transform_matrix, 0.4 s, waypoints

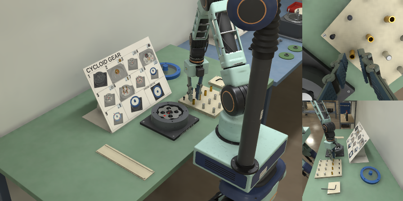R 392 -262 46, 0 0 -100, -49 -87 0, 25. Base. Camera -492 1080 1064, 54 -64 -55, -76 -65 0
matrix: 0.870 -0.493 -0.001 0.392 -0.493 -0.870 0.004 -0.262 -0.003 -0.003 -1.000 0.046; gripper: 0.025
base: 0.000 0.000 0.000

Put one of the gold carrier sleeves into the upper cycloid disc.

matrix: 0.869 -0.494 0.000 0.392 -0.494 -0.869 0.003 -0.262 -0.001 -0.003 -1.000 0.035
